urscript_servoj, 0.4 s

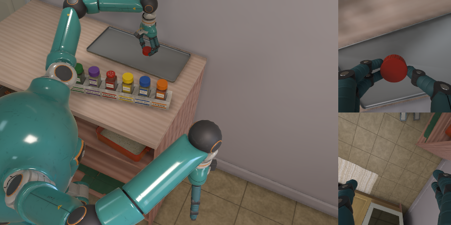R joints 158 72 -105 79 -56 105 128, 510 -252 1150, 0 0 -100, 0 100 0, 126, tips 0 -75 146, 12 74 147, -12 74 147. L joints 88 115 -60 92 -72 92 136, 416 553 971, 0 1 -100, -67 74 1, 35, tips 0 27 145, 12 -27 147, -12 -25 147. Torso joints 383. Base. Camera 361 -663 1947, 10 64 -76, 99 -6 8
servoj([2.7634, 1.2480, -1.8354, 1.3852, -0.9710, 1.8334, 2.2402]) # right
rq_move(0) # right
set_thumb([0.000, -0.075, 0.146]) # right
set_index([0.012, 0.074, 0.147]) # right
set_middle([-0.012, 0.074, 0.147]) # right
servoj([1.5421, 2.0076, -1.0429, 1.6081, -1.2481, 1.6098, 2.3755]) # left
rq_move(183) # left
set_thumb([0.000, 0.027, 0.145]) # left
set_index([0.012, -0.027, 0.147]) # left
set_middle([-0.012, -0.025, 0.147]) # left
set_torso([0.383])
set_base([0.000, 0.000, 0.0000])

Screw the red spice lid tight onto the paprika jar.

servoj([2.7605, 1.2491, -1.8363, 1.3887, -0.9715, 1.8297, 2.2407]) # right
servoj([1.6868, 2.2063, -1.0237, 2.0186, -1.1093, 1.6526, 2.5637]) # left
rq_move(213) # left
set_thumb([0.000, 0.006, 0.139]) # left
set_index([0.012, -0.010, 0.142]) # left
set_middle([-0.012, -0.009, 0.142]) # left
set_torso([0.384])
